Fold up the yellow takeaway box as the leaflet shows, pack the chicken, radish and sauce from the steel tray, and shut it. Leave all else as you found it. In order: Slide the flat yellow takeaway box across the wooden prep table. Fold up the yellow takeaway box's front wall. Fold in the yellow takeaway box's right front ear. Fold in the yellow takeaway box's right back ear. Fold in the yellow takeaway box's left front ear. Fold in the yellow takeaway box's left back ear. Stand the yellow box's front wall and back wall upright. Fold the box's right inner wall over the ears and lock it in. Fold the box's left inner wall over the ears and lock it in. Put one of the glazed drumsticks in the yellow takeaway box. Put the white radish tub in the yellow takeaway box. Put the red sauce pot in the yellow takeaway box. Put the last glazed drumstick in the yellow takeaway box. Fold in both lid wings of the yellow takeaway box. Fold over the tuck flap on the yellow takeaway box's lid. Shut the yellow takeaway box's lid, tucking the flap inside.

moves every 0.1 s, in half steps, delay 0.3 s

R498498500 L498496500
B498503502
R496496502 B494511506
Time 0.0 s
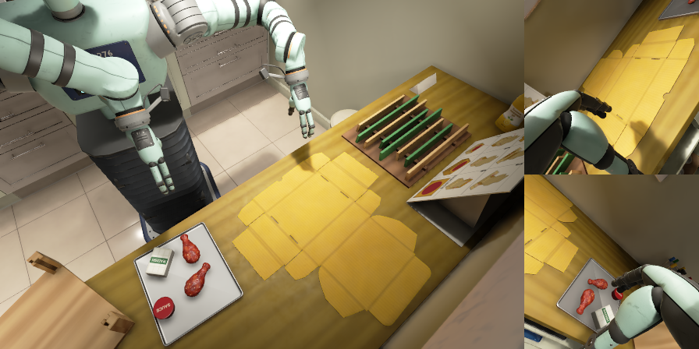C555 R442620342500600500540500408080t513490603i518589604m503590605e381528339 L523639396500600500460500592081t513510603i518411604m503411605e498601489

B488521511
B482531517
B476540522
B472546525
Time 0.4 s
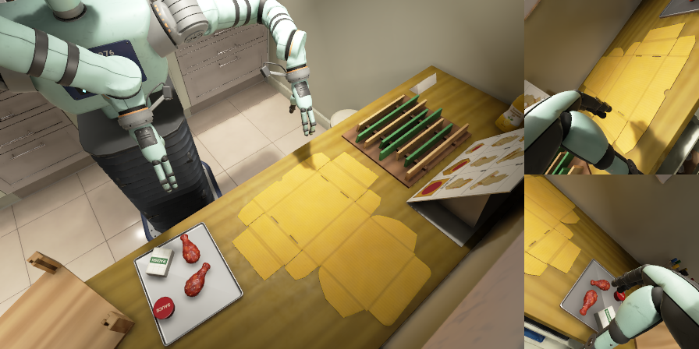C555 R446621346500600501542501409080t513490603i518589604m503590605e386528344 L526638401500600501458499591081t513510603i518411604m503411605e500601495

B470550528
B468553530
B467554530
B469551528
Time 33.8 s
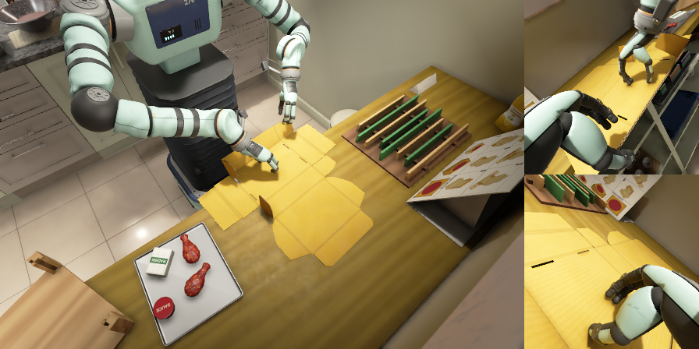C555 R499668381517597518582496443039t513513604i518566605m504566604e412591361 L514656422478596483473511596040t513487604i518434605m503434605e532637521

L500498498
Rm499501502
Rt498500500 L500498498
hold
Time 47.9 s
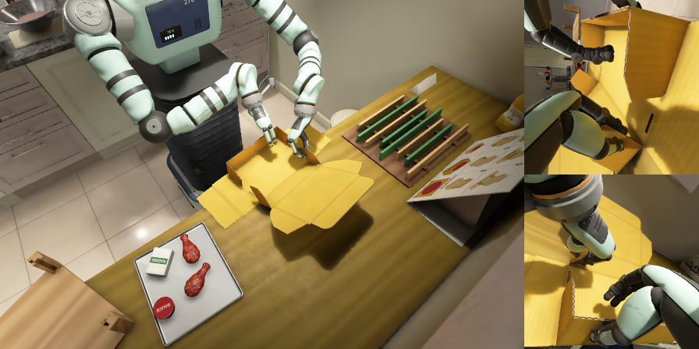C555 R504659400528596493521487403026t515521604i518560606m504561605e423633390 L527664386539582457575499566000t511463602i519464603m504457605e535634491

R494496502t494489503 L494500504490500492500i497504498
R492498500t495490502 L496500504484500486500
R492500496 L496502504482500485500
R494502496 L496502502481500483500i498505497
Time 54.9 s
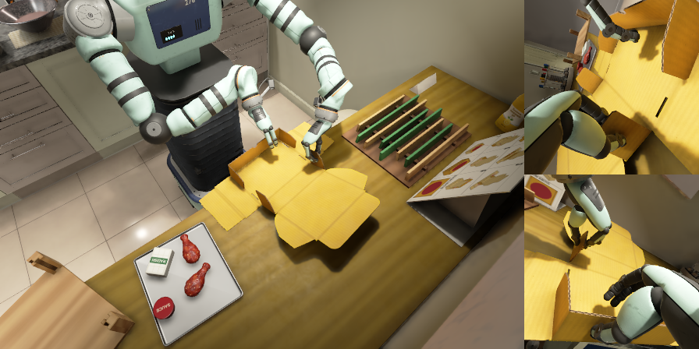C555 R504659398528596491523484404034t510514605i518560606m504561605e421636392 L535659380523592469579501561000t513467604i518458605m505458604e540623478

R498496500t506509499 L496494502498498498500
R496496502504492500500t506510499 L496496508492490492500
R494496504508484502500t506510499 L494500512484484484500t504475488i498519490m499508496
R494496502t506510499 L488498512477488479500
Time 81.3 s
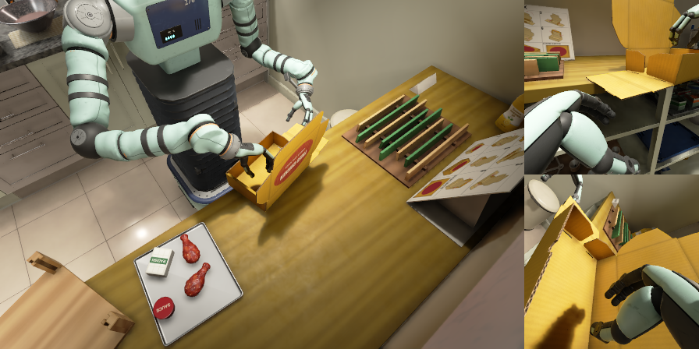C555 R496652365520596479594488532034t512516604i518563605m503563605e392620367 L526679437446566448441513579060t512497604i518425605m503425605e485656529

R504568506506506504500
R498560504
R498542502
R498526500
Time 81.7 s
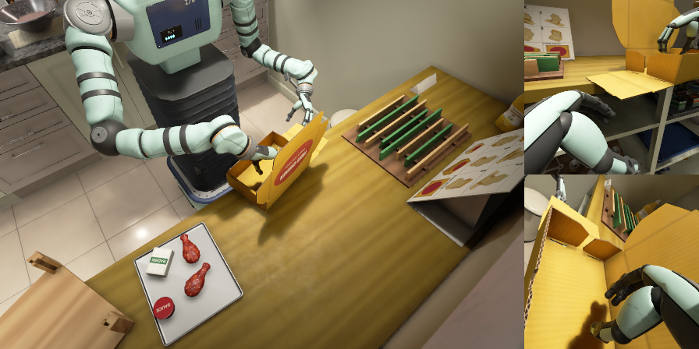C555 R501662369506600494598495517034t512516604i518563605m503563605e403622371 L526679437446566448441513579060t512497604i518425605m503425605e485656529

R496516500
R498518500t501500500
hold
Rt502499501
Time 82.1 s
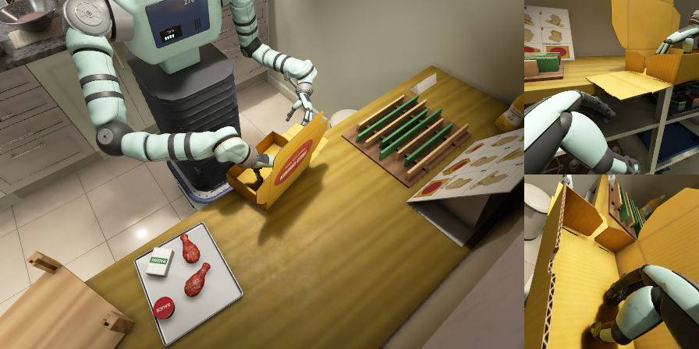C555 R501667370506600494598495517034t511516604i518563605m503563605e403625372 L526679437446566448441514579060t512497604i518425605m503425605e485656529

hold
hold
Rt502500501
L502496498
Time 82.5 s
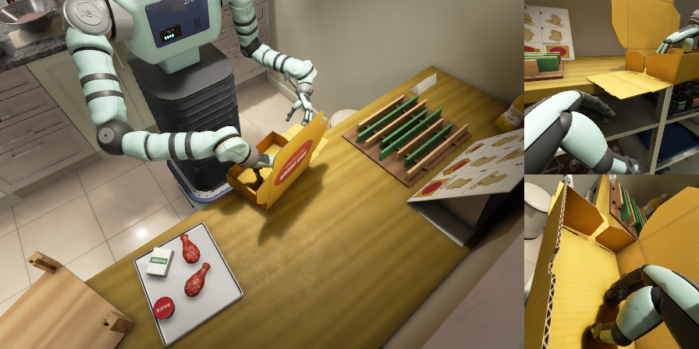C555 R501668369505600494598496517034t512516604i518563605m503563605e404624372 L526679437446566448441514579060t512497604i518425605m503425605e485656529

hold
Rt503499501
hold
Rt503499502
hold
L496498492
R496518500 L489500482e508500502
L485492476e514498506
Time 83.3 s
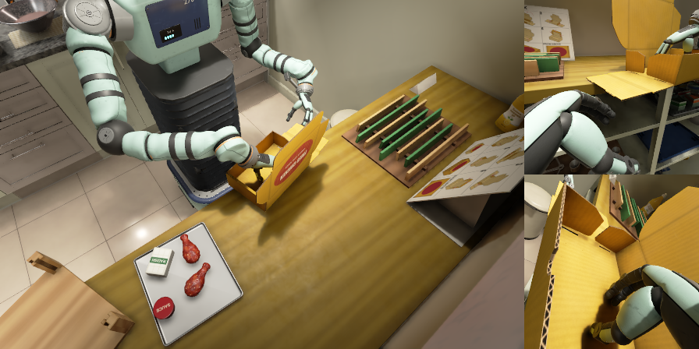C555 R501667369505600494598496517034t512515604i518563605m503563605e404624372 L526679437446566448441514579060t512497604i518425605m503425605e485656529

L483476474
Rt504499500 L489462478500504498500
L500454486502510496500
L512454492506522496500
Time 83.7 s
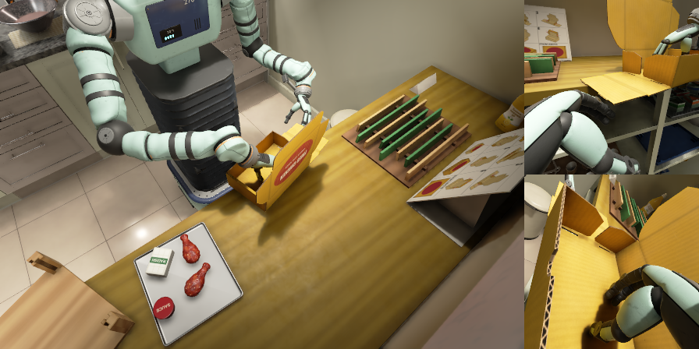C555 R501667369505600494598496517034t512516605i518563605m503563605e404624372 L524678433446566448441513579060t512497604i518425605m503425605e487656529

L524462491508536494500
L534466485508542490500e609470473
L537464475506542488500i501499500e601468457
Rt504499501 L535460467504538486500e592466447
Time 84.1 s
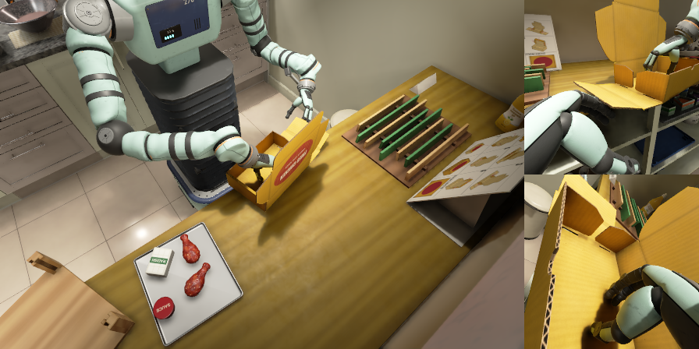C555 R501667369505600494598496517034t512516604i518563605m503563605e404624372 L525668430441570460455512589060t512497604i517425605m503425605e502653528

L533458463502536486500i501498500e580464442
Rt505499501 L529458457499534482500
L525462453495530474500
L517464451489526470500
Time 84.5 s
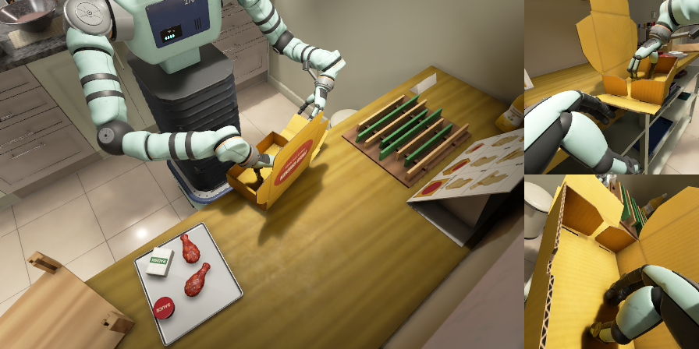C555 R501667369505600494598496517034t512516604i518563605m503563605e404624372 L534661425439577481485512598060t512497604i518425605m503425605e522646517

L511464450487526466500
L500464448485524464500
L488464448483522462500
L478468449483520462500
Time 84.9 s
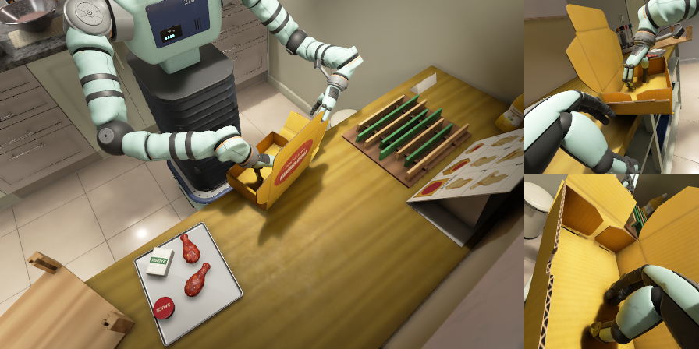C555 R501667369505600494598496517034t512515605i518563605m503563605e404624372 L538654416452587487507518598060t512497604i518425606m503425605e530641507

L472472449483516464500e489504454
L466480449483512464500e479512459
L462492449485506464500i499500500e473516465
L463504451485502464500
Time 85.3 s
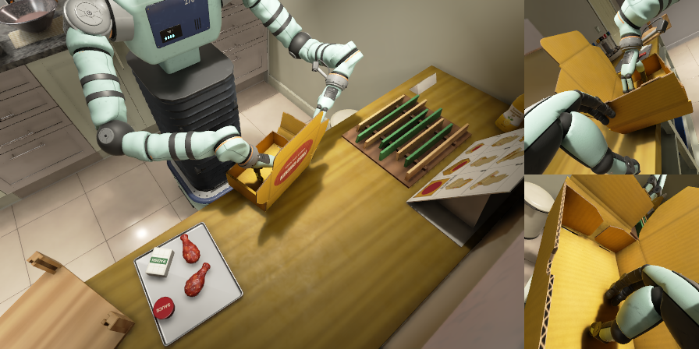C555 R501667369505600494598496517034t512516605i518563605m503563605e404624372 L536647403478596481532525591060t512497604i518424605m503425605e531638494

L461516455485500460500
L465530461487500462500
L473544469491502466500i500496499
L481548479495502472500i501494499
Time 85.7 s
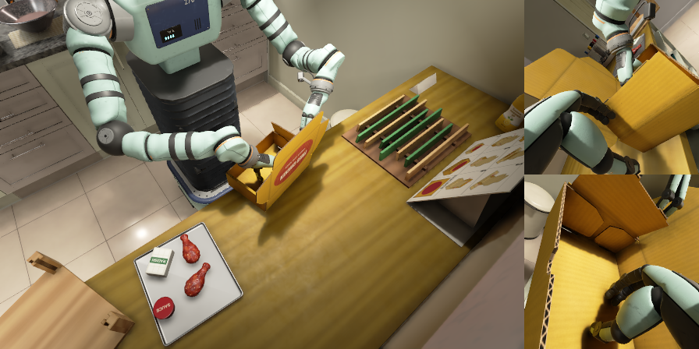C555 R501667369505600494598496517034t512516605i518563605m503563605e404624372 L528647392506595470542525587059t512497604i517427606m503425605e524643488

L490542490497502478500i501494499
L496528496500500486500i501496500
L498514498500500494500
hold
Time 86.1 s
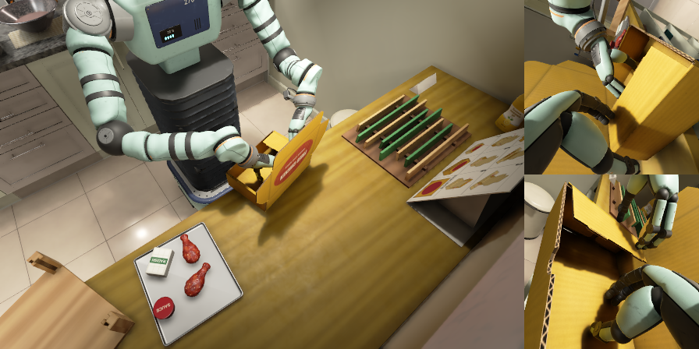C555 R501667369505600494598496517034t513516605i518563605m503563605e404624372 L525656387526590465548519585061t512497604i517423605m503425605e518647488

Rt505498500 L500500500i501501500
Li501502500
L500502500500500498500t500493500i501508501m500506500
Rt505497501 L500506500500502494500t500488500i500513501m500511500
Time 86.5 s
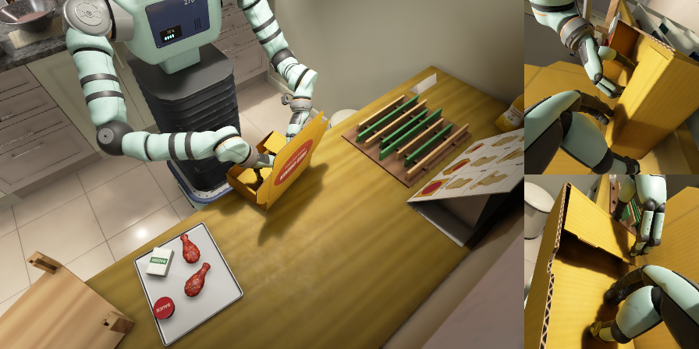C555 R501667369505600494598496517034t513516604i518563605m503563605e404624372 L525658387528589465549518585062t512497604i517421605m503425605e517648488

L500510498500504492500t500488500i500514501m500512500
L502512498502504492500t500489500i500512500m500512500e492504498
L502512500502502492500t500490500i500498500m500499500e492504500
L502512500500502492500t500491500
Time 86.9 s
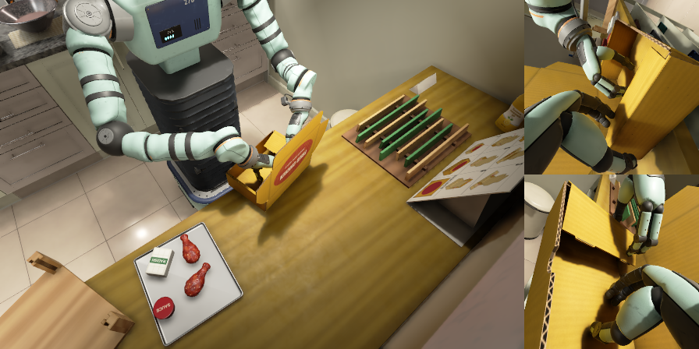C555 R501668369505600494598496517034t513516604i518563605m503563605e404624372 L524659387531588464551517584045t512488604i517428606m503433605e516648489

Rt504496502 L502512500500504490500t501498499i500504499m500503499
L502510500502502492500t501499499i500509499m500507499
L502508498502500492500
L502506498502502492500i500505500
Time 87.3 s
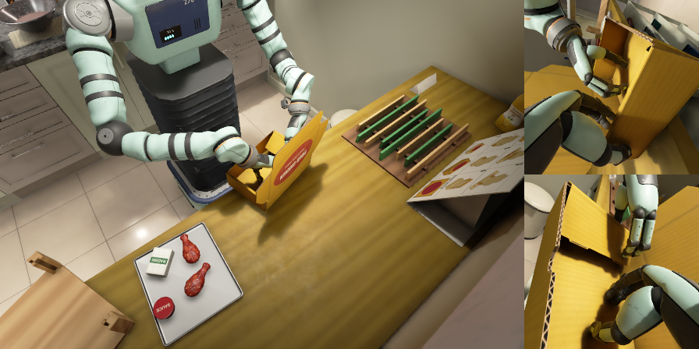C555 R501668369505600494598496517034t513516604i518563605m503563605e404624372 L525661386536586462554514583037t512480605i517428605m503433605e515649489

L502506500502502492500t501498500i500502500m500502500
L502506500504500492500
L504508500500502488500t500498500
L508510502491504482500t500496499i500504500m501504500
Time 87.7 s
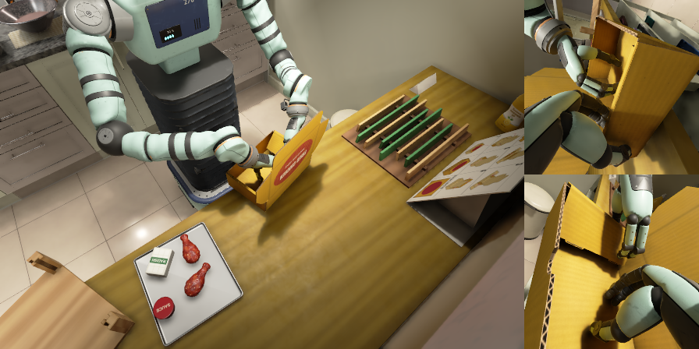C555 R501667369505600494598496517034t513516605i518563605m503563605e404624372 L525662386540584463555510583032t513480604i517434605m503438605e515649489

L512512504487504480500
Rt505496500 L514512506485502478500t500498500i500505500
Rt505495500 L512510504489502482500
hold
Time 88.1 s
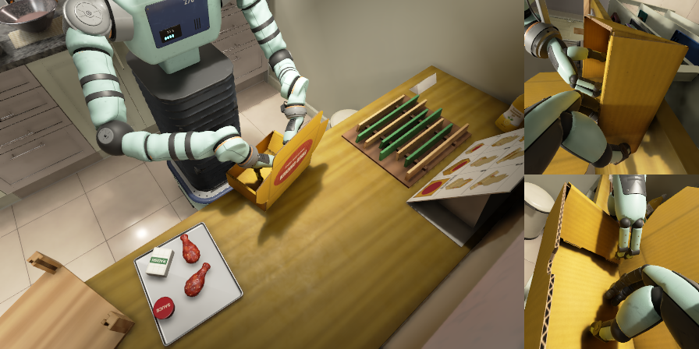C555 R501667369505600494598496517034t513516605i518563605m503563605e404624372 L526664386549577458558508581027t513477603i517435605m504439605e514650492

L506500500498500498500t501496499i500506499m500505499
L504500500t501494499i500506499m500506499
Lt501494499i500507499
Lt500494499i500507499m500506499
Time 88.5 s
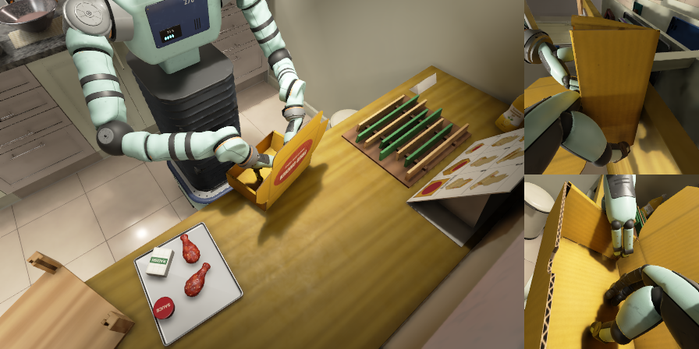C555 R501668369505600494598496517034t513516604i518563605m503563605e404624372 L528665387554570454560507580026t513477604i517437605m504440605e514651495

Lt500494499i500507499m500506499
Lt500493498i500508498m500507498
R500498500500500500500 L500498500t501492497i500509498m500508498
Lt501491497i500510498
Rt502496501 L502498502t501489496
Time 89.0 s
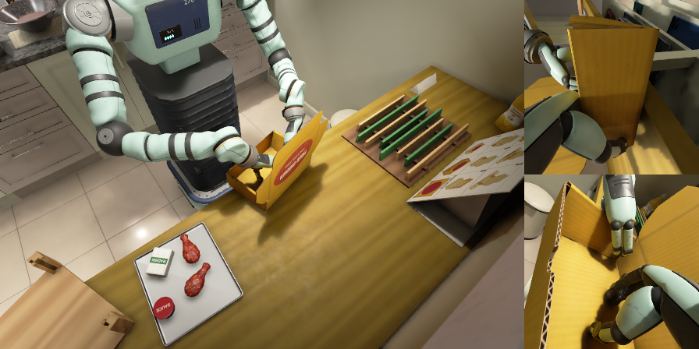C555 R501668369505600494598496517034t513516604i518563605m503563605e404624372 L528665387554570453560508580017t513471603i518441605m504443605e514651495

Rt499499500 Lt501487495i499509498
Rt498500500 Lt502486495i499510498m500507498
R498504502500500498500t497500500 Lt502485494i499511497m500508497
R496512504500500496500 L502500504t501487496i500509498m500507498
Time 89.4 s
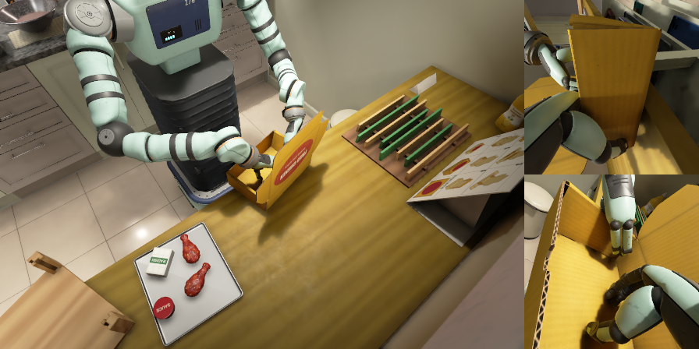C555 R501667369505600494598496517036t516514605i518563605m503563605e404624372 L528665386554570453560508580016t513472603i518443605m504444605e513651495

R494518504500500496500t497500500
Rt497500500
Li500510497m500508497
R500518498 Lt502489496i500509497
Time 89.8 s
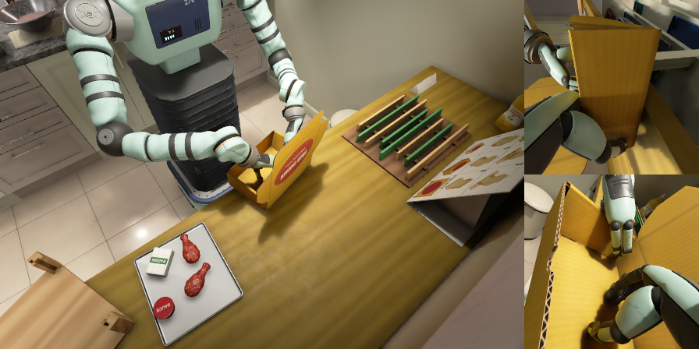C555 R501667370506600494598495517035t514515604i518563605m503563605e403625372 L528665387554570453560508580016t513471603i517443605m504444605e514651495

Lt501491497i500508498m500507498
Rt498499501 Li500507498
Lt502485494i500512497m500509497
L504498502498500502500t503476489i499518494m500512495
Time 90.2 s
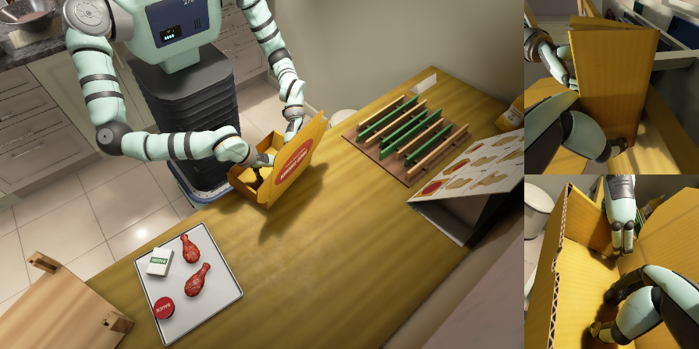C555 R501667370506600494598495517035t513515604i518563605m503563605e404625372 L528665387554570453560508580016t513471603i518442605m504444605e514651495

L504498502496500504500
L502496502496498504500t503476488i499519493m500513495
Rt498500501 L502496502496498504500
L502494500494500504500m501513495
Rt497500501 L502492500494500504500t504477489i500516494
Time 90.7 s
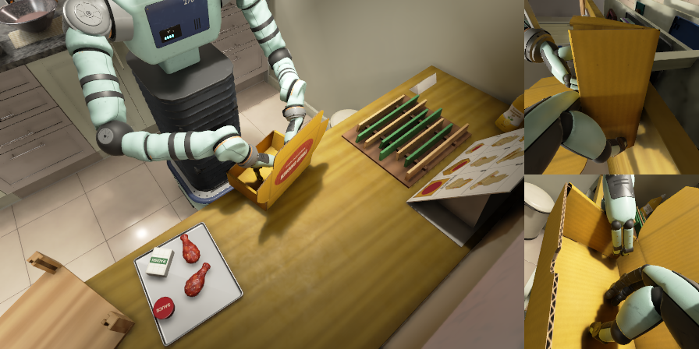C555 R501667370506600494599495517035t513515604i518563605m503563605e404625372 L528665387553570452560510580014t513470603i517443605m503444605e514651496

L500492500496500504500
L498492500496500502500t503477489i500512496m500511496
Rt497501500
L496492498t502478489i500510497m500511496
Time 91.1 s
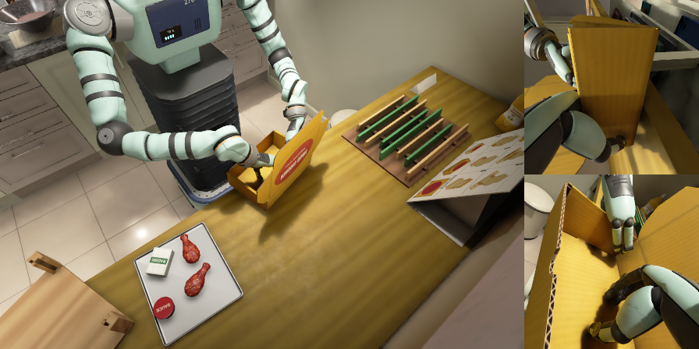C555 R501667370505600494599496517035t513514605i518563605m503563605e404625372 L528665387551570450559514579007t514468602i517449604m504448605e514651497

Rt497502500 Lt502477488i500511496m500512495
Lt502476488
R496510498t497497500i500505500m500506500 L498494500t502475487i499511495m501513494
R496490500t497489500i500511500m500511500 L500498502
R496458500t498486499m500511500 L502500498500502500500
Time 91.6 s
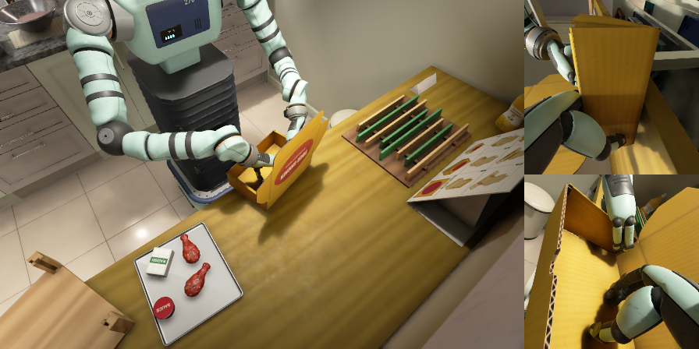C555 R501667370505600494599496517036t513514605i518563605m503563605e404624372 L529665387550570449559516579003t514467602i518452604m503450605e514651498

R498420502500500498500t500490499 L502500488500504500500
R490408500t502497499 L501498476500506498500t502481491i499508497m499511495
R476418495500496500500i500501500 L505498462500510500500t502484493i499506498m499510496
R451440479500492500500t502501500 L507496450500512500500t502482492i499507497
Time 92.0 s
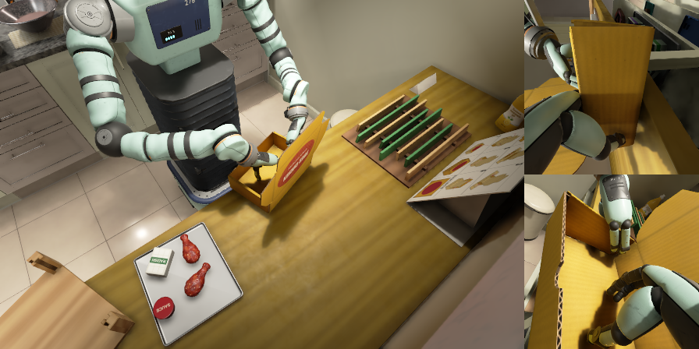C555 R501664369506600494598495517053t510506605i518572605m503572605e403623371 L529665386550570448560516579003t514466602i518452604m504450605e515651498

R417468460500488500500 L506498446500512500500t502479490i500510496m501512494
R392488449500486498500 L504498448500514500500t503477488i500512495
R386496445500484498500 L504496448500514500500t503476487i500513495m501513493
R384496445500484500500 L507496450498512500500
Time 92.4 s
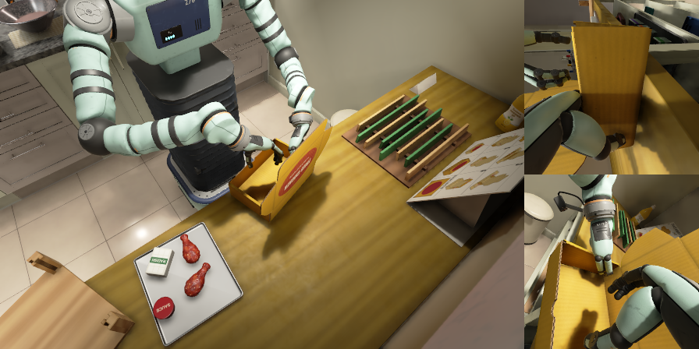C555 R496647367506600493598495519058t512503604i518574605m503575605e398615365 L530665378546569445565516574003t514466603i517451604m503450606e520646490

R384496445500484500500 L507498452498512500500e506468446
R386496445498484498500e418488514 L505500460500510500500e501474450
R386496443498484500500e427488518 L503502476500506500500
R384498443500484500500 L502506490498504500500
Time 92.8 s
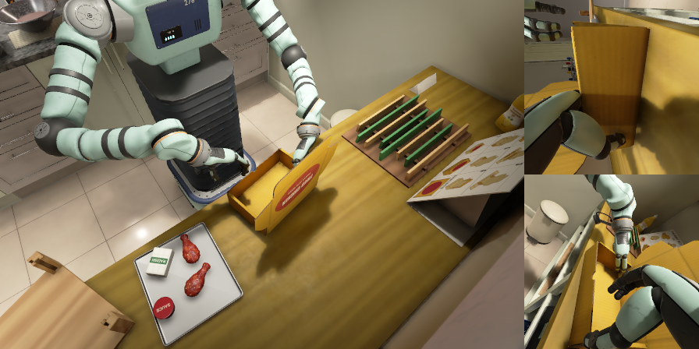C555 R468645354509599494595494532058t513504604i518574605m503575605e370610364 L532665364540569440573516566003t514466603i518451604m502450605e526637476

R384496445500484500500 L500508498
R396496451500484500500 L500510502
R421498460500488500500
R449500474500494500500 L500508502
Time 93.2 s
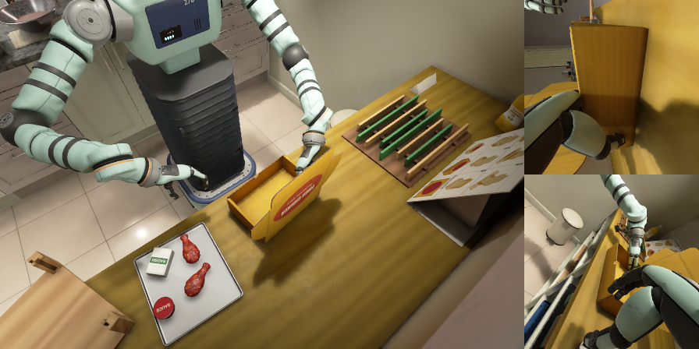C555 R443644341511599494590492543058t513504604i518574605m503575605e354606368 L532665359537569438576516563002t513466602i518451604m502450605e526634471

R478500487
Lt503477488m502514493
R502498500498500502500
R502498502 L500508502500500498500
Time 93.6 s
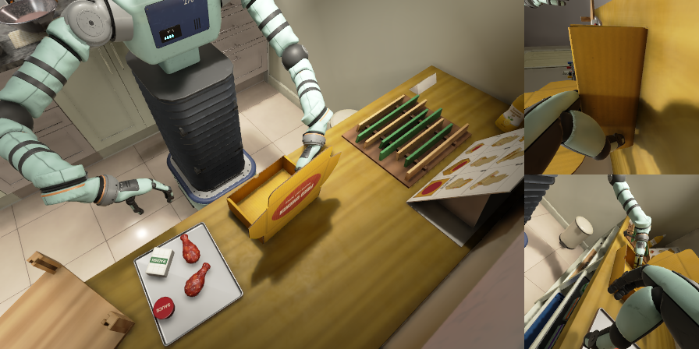C555 R428644334513599495586491550058t513504604i518574605m503575605e350604370 L532665359536569438576516563002t513466602i518451604m502450605e526634471

hold
hold
hold
hold
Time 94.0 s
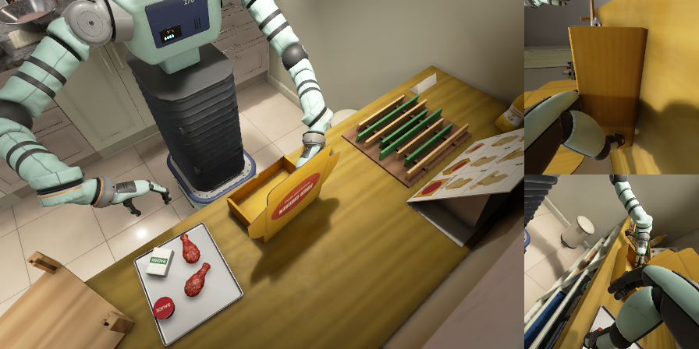C555 R428644334512599494586493550058t513504604i518574605m503575605e350604370 L532665359537570438576516563002t512466602i518452604m501450605e526634471

R502498500
hold
Lt504477488i499512495m503515492
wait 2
L500510502t504479490i499510496
L500514502t503482492i500507497m505513493
L500518502t503485494i500505498
L500520502t503487495i500507497m502507497
